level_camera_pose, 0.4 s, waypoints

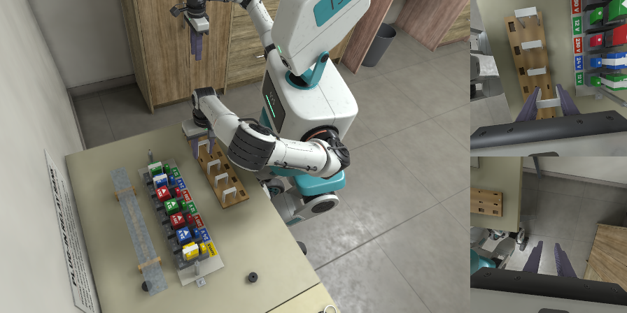R -82 760 1075, 0 100 0, -45 0 89, 31. L -31 878 673, -1 100 1, -89 -1 -46, 43. Base. Camera 952, 8 80 60, 100 -10 0
R479690519500600500455500589031 L492719418499600501411499454043 B500500500

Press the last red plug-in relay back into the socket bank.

L496730424499600502411500454033
